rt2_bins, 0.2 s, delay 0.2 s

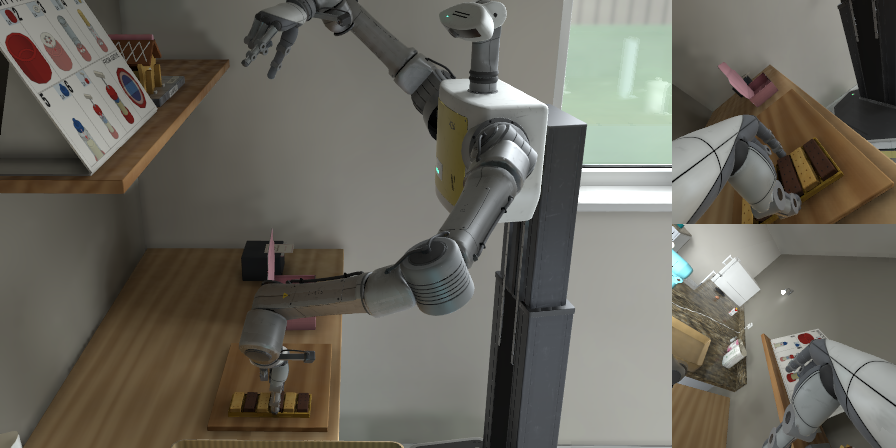R 557 100 1510, 46 14 -87, 53 75 40, 68, tips 9 -6 134, 17 108 136, 7 47 80, -10 44 72. L 565 316 880, 2 -1 -100, 18 98 -1, 36, tips 13 -14 134, 17 -84 135, 7 -49 67, -12 -47 60. Base. Camera 661 1626 1784, -15 -92 -37, -99 17 -1

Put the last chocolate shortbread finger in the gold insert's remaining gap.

0 128 128 128 128 128 128 89 128 128 128 128 128 128 128 128 128 128 128 128 128 128 128 128 128 128 159 128 130 128 128 126 128 128 128 128 128 128 128 128 128 128
